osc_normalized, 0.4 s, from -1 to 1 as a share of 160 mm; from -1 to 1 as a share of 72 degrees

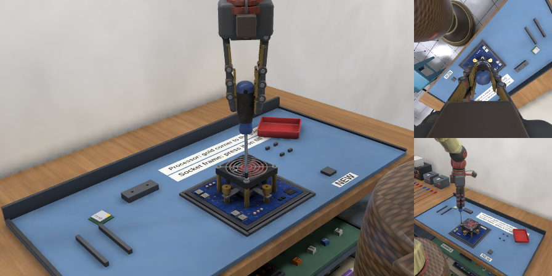R 422 163 257, 1 1 -100, 50 87 1, 31. Camera -304 622 596, 80 -41 -43, -48 -88 -4

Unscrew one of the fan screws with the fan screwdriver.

[0.002, 0.000, 0.001, 0.002, 0.002, 0.478, 0.67]
